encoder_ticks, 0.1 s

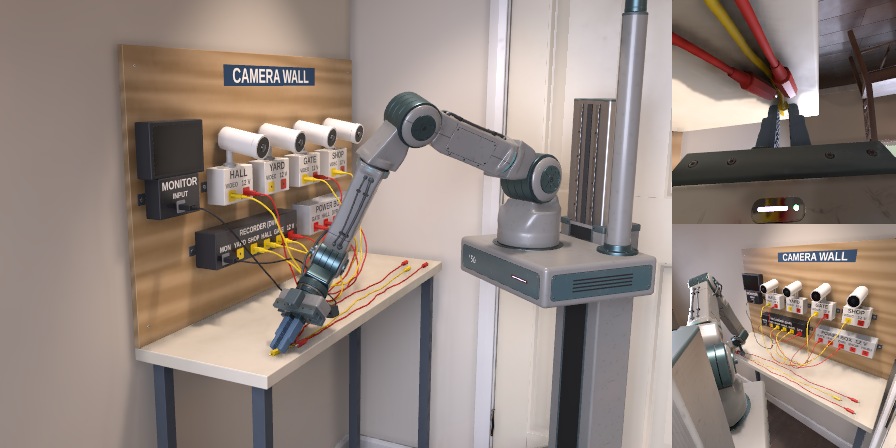R joints -13 63 -20 100 -50 -45 36, 701 70 17, 63 40 -67, -52 85 1, 11. Torso joints 538. Base. Camera 1076 1418 542, -34 -92 -19, -94 35 0
1899,2761,1823,3189,1480,1537,2453,11,538,0,0,2048

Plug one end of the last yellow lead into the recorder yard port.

1900,2716,1823,3212,1451,1552,2472,0,538,0,0,2048
